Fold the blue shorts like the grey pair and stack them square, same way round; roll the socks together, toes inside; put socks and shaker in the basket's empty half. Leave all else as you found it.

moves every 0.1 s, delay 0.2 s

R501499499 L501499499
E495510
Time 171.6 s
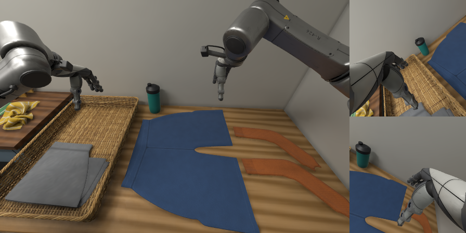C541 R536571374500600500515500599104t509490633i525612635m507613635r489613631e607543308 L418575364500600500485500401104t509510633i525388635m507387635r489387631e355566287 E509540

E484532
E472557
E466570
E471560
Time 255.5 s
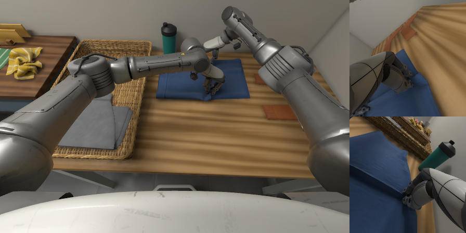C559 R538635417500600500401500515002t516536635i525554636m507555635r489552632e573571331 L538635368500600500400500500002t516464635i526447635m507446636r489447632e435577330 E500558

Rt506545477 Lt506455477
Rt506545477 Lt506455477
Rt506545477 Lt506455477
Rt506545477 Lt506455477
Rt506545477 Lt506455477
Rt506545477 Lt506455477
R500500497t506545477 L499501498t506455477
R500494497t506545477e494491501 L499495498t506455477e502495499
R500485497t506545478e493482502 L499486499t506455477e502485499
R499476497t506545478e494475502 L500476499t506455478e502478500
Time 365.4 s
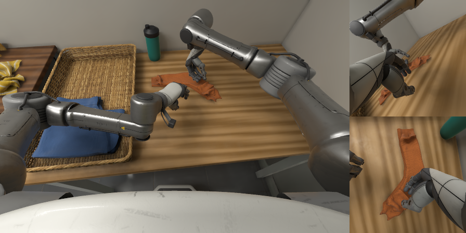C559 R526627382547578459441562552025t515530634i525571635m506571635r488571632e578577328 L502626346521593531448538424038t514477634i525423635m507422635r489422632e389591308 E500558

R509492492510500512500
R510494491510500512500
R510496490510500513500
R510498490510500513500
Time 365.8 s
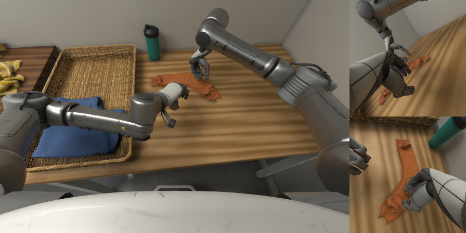C559 R529624380533590472432543560025t515530634i525571635m506571635r488571632e593581320 L502626346521593531448538424038t514477634i525423635m507422635r489422632e389591308 E500558

R510500491510501512500
R510501491510501511500
R510503490510500511500
R509504490510500511500
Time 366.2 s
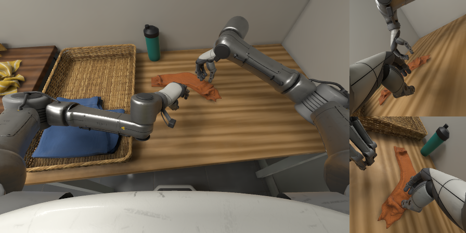C559 R532624377515598487427520565025t515530634i525571635m506571635r488571632e605588309 L501626346521593531448538424038t514477634i525423635m507422635r489422632e389591309 E500558

R509505491509500510500
R509505491507500509500
R507505493506500508500
R506505494506500506500
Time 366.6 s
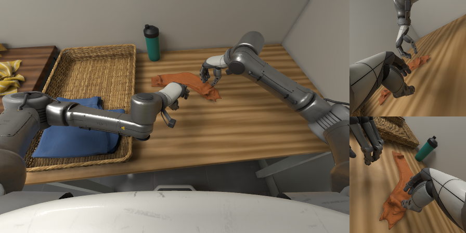C559 R535626374501600500425501566025t515530634i525571635m506571635r488571632e614595297 L501626346521593531448538424038t514477634i525423635m507422635r489422632e389591309 E500558

R503503496
R501500497501500501500
R499499499
hold
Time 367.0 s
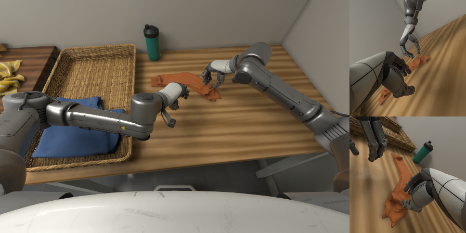C559 R537628373495600505425493566025t515530634i525571635m506571635r488571632e617598292 L501626346521593531448537424038t514477634i525423635m507422635r489422632e389591309 E500558

hold
hold
R502500494500501500500t500502500i500498500m500498500r500498500
R505502488499502499500t500505499i500499500m500499500
R507504485499502499500t500501500i500500501
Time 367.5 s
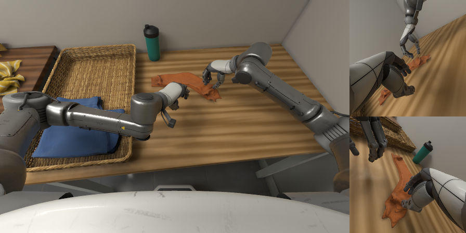C559 R537628373495600505425493566025t515530634i525571635m506571635r488571632e617598291 L501626346521593531448537423038t514477634i525423635m507422635r489422632e389591309 E500558

R507507486498503499500t500502500i499500500
R507509489498503498500t500507498i499496499m500498499
R505511491498502497500t500501500i500498499m500499500
R503512494498502498500t500505499i500495499m500498500
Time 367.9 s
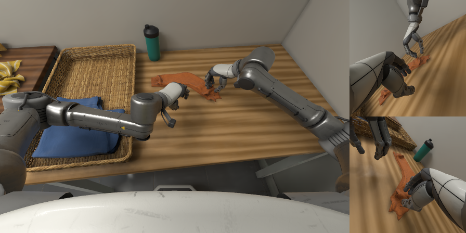C559 R540631368496600503428495569021t516533634i525570635m506570635r488569631e620599287 L501626346521593531448538424038t514477634i525423635m507422635r489422632e389591309 E500558

R502512496498502498500t500509497i500494498m500497499
R501507498t499496501i500502501m500500501
Rm500501501
hold
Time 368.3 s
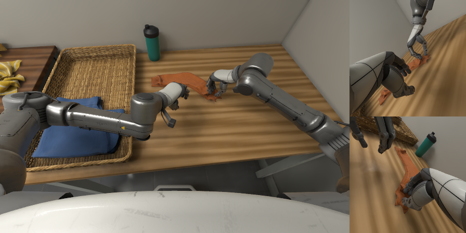C559 R542636366500600500430500571008t517541632i524564633m506567634r488569631e619601285 L501626346521593531448537423038t514477634i525423635m507422635r489422632e389591309 E500558

hold
R500500499
R500503499
R500505499
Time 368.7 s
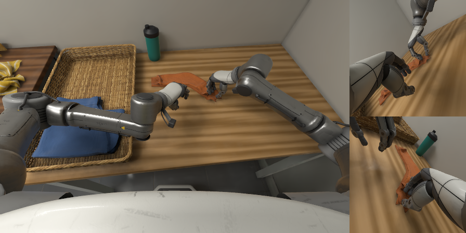C559 R542636366500600500430500571020t516532634i525569635m506569636r488569631e619601285 L501626346521593531448537424038t514477634i525423635m507422635r489422632e389591309 E500558

R499504499
R499502499
R499502499
R500502499
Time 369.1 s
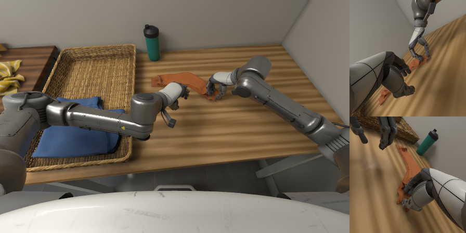C559 R542638366500600500430500571020t516532634i525569635m506569636r488569631e619602285 L501626346521593531448537423038t514477634i525423635m507422635r489422632e389591309 E500558

hold
hold
R500500499
R499501499
hold
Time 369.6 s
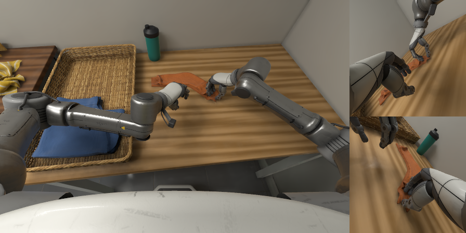C559 R542639366500600500430500571021t516532634i525569635m506569636r488569631e619602284 L501626346521593531448537424038t514477634i525423635m507422635r489422632e389591309 E500558

hold
R500500499m500501500
hold
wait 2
Rt501504500i500496500m500497500r500496500
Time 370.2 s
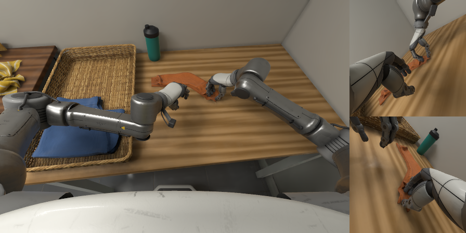C559 R542639366500600500430500571021t515532634i525569635m506569635r488569631e619602284 L501626346521593531448537423038t514477634i525423635m507422635r489422632e389591309 E500558

Rt501505500i500495500m500495500r500495500
Ri500495500r500494500
Rt501504500i500494500m500495500r500494500
Rt501504500i500494500m500495500r500494500
R500501499t501504500i500494500r500494500
Rt501504500i500494499m500495500r500494500
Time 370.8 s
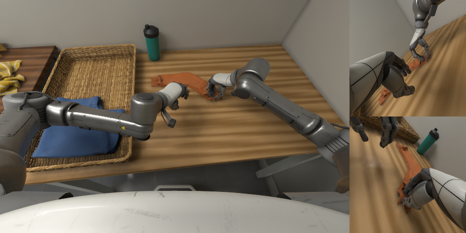C559 R542639366500600500430500571009t516538634i525562636m506563635r488562632e619602284 L501626346521593531448537423038t514477634i525423635m507422635r489422632e389591309 E500558

Rt501504500i500494499m500496500r500494500
R500501499t501504500i500494499m500496500r500494500
Rt501504500m500496500
Rt501505500i500496499m500496500
